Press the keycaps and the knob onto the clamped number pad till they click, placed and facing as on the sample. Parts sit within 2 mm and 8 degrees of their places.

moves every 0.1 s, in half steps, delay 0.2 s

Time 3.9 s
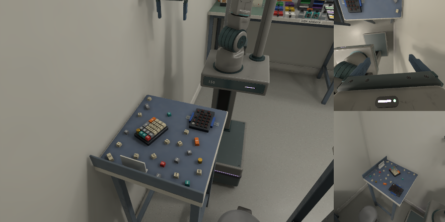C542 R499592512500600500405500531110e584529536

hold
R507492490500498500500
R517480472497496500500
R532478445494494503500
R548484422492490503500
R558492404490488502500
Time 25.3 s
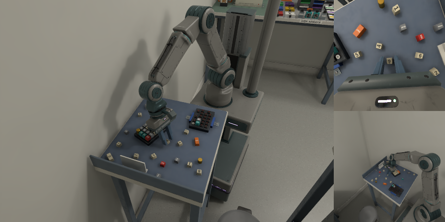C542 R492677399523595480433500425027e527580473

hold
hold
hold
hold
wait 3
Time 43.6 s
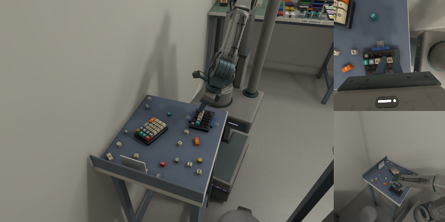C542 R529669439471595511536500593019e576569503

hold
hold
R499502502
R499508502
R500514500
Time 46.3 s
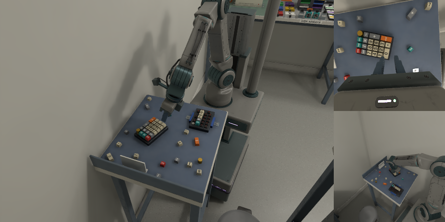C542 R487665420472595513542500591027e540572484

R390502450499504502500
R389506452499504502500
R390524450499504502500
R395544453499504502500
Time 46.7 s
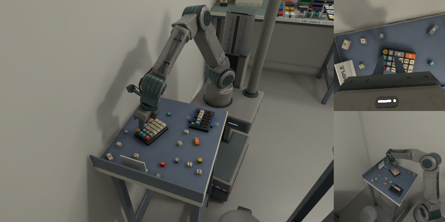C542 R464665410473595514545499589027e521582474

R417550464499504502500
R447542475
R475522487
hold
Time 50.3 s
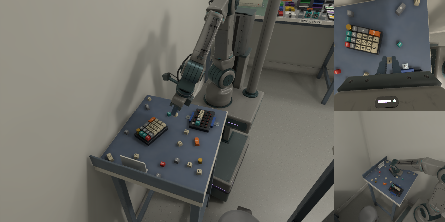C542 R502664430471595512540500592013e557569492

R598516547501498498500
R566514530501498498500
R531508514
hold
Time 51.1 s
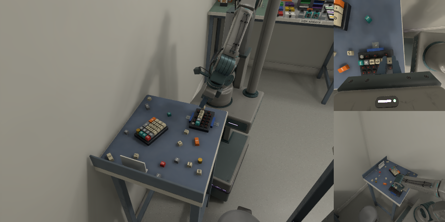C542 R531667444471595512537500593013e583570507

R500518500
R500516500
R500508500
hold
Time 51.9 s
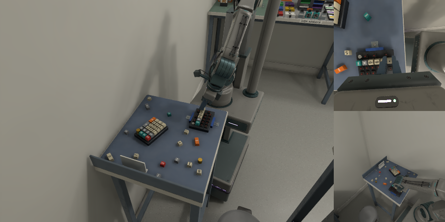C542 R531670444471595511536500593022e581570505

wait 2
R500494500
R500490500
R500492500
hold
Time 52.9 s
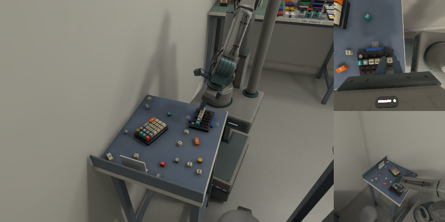C542 R531669444471595511536500593018e582570506

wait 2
R500506500
R500514500
R498520499
R500522500
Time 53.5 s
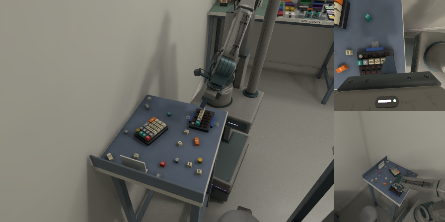C542 R531669444471595511536500593000e582570506

R499522502
R500522500
hold
hold
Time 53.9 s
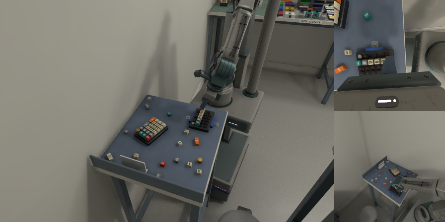C542 R531670443471595511536500593000e581570505

R498506499
R500492500
R500478500
R498466499498500499527
R489472484
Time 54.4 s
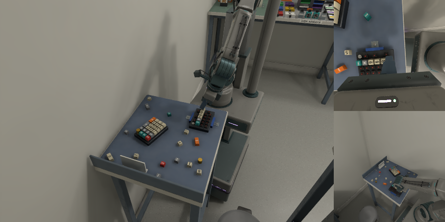C542 R531670443471595512536500593000e581570505

R477484465
R457494436
R444498415
R435500402
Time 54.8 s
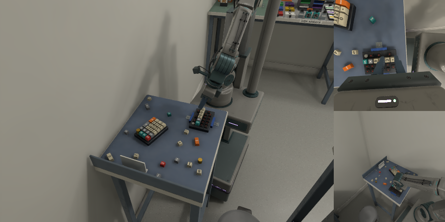C542 R529665440471595511536500593027e580570505

R433500401
R433500401499500502500
R435500402
R436500401
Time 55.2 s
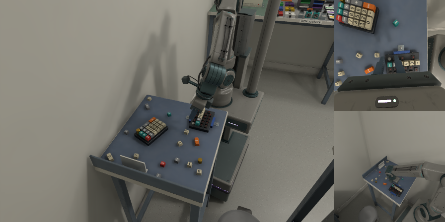C542 R518664423472595512536499593027e555569490

R436498401e409544426
R435500402
R432506403
R436526401
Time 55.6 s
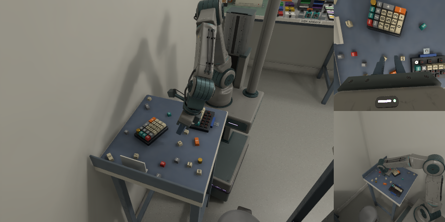C542 R503664400471595512536499593027e534576474

R440544406
R453550427
R468542453497500501500e469548455
R484524476
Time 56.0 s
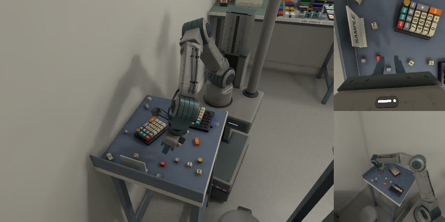C542 R490669380471595512536499593027e521590457

hold
hold
R502498501500500500500
hold
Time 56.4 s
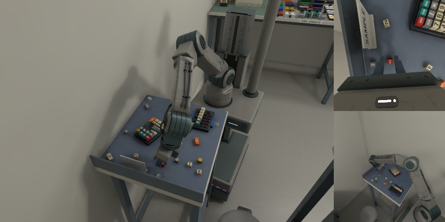C542 R485675373471595511536500593027e517597451

R500500500
R500502500
R502508501
R503512499
R503508499
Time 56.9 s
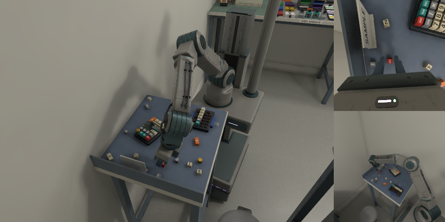C542 R485675373471595511536500593027e517597451

hold
hold
R501500498500498500473
hold
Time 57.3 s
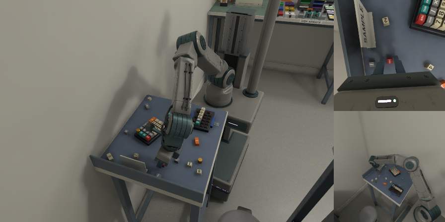C542 R486677373471595511536500593027e517597450

R500500500500500500500
hold
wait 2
R500472500
R503448502
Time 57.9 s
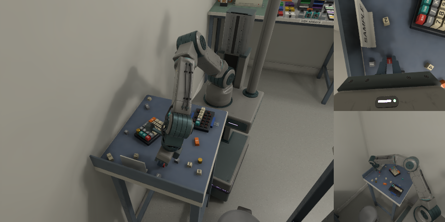C542 R486677373471595511536500593014e517597450

R517450515
R533472531
R556488557
R577496577e542440565
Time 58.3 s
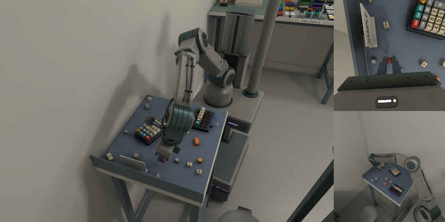C542 R487669374471595511536500593014e519594452

R589500589e553440571
R591500590e562444572
R593500589e570450570
R592500591e575454569
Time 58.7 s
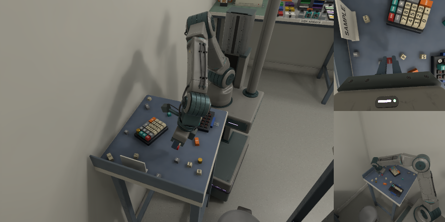C542 R501668388471595511536501593014e528582465

R591504590
R587506585
R569508567
R546506544
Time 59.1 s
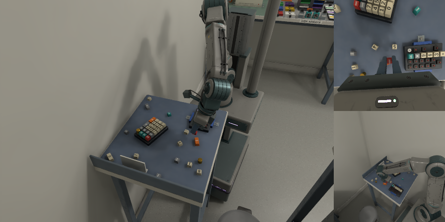C542 R521668407471595511536501593014e544572480

R523504521
hold
hold
hold
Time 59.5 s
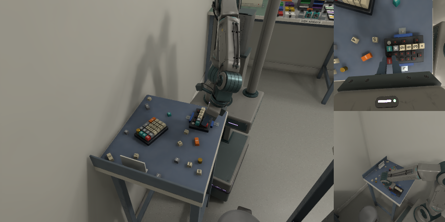C542 R531669418471595511536500593014e555569487

hold
R500502500
R502506501
R502512501
R500516500
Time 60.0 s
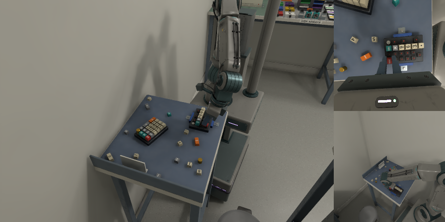C542 R531670418472595511536500593014e555569487

R499518497
R500522500
R500524500
R500522500
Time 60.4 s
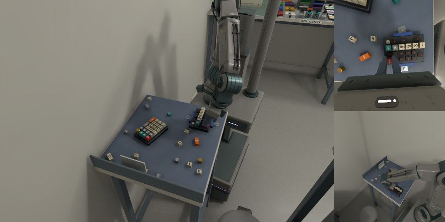C542 R532671418471595511536500593014e554569486

R498510499
R498498499
R500496500
hold
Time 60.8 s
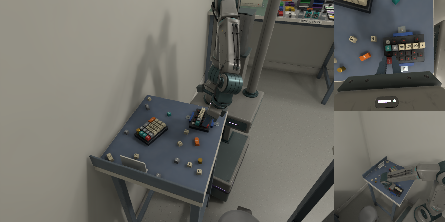C542 R532671418471595511536500593014e554569486

hold
R500496500500500500510
R500496500500500500507
hold
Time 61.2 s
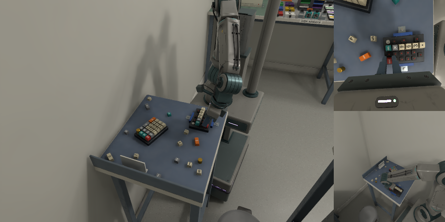C542 R532671418472595511536500593014e555570487

hold
hold
hold
R500486500
R498472496500500500506
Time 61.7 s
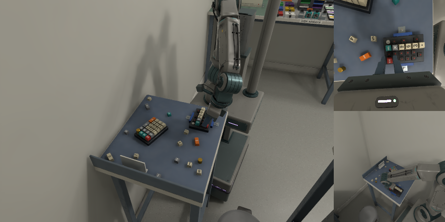C542 R532671418472595511536500593021e555569487

R486472485
R470484465500504500500
R446494435500506500500
R428498410500508500500e403534425
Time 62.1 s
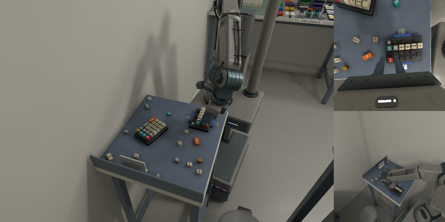C542 R531666417471595511536500593027e555569488

R418502399500508500500
R417506398500508500500
R418522399499508502500
R421540403499508502500
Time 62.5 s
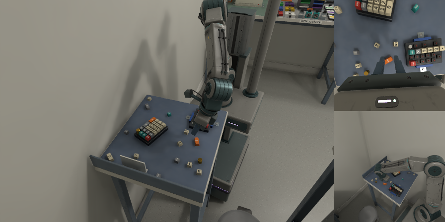C542 R517666400473595513541500591027e538576474

R437544422499506502500e447564426
R459538447499504502500
R480520474
R493506491
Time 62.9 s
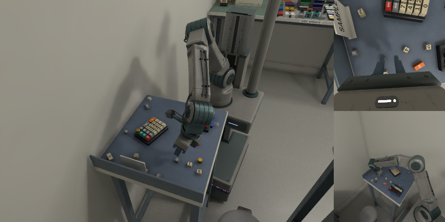C542 R501673380473595515546499589027e524589456

hold
hold
R502508501500496500500
R503512499500494500500
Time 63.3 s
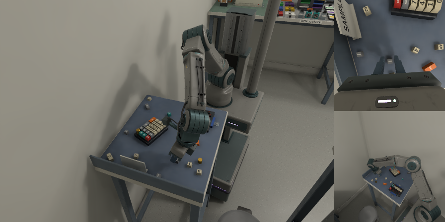C542 R499675377473595515547500588027e522592452

R503510499
hold
hold
R500498500500500500473
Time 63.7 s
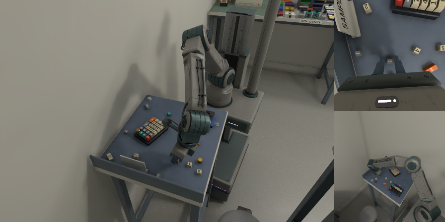C542 R499677377472595514545500589027e522592452

hold
hold
hold
hold
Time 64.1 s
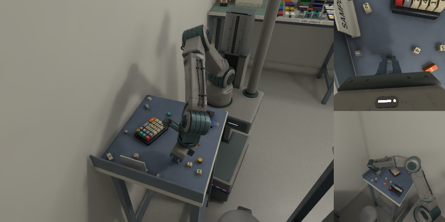C542 R499677377472595514545500590014e522592452

hold
R500460500
R502426504500498500500
R511428516500482500500
R522458530500462500500
R541482553500438500500e528446582
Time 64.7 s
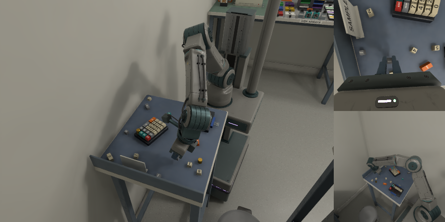C542 R499669377472595514544500590014e524590454

R557494572501418498500e544436606
R566500584501410498500e566436615
R569502583501412498500e590442610
R562502575503422499500
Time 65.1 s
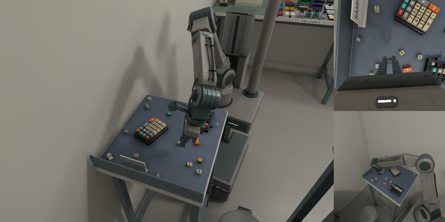C542 R507664387469595501504500600014e531579470

R553502563503434499500
R549504555504440498500
R548508557503438499500e633494543
R549512558501434498500e612502547
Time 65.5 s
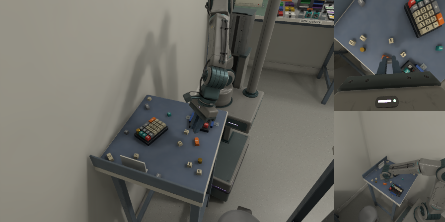C542 R520664403473595484449500586014e552569490

R550512556499434497500e580506553
R543512549501442498500e549506546
R532512536500454500500e525504536
R516508519500474500500
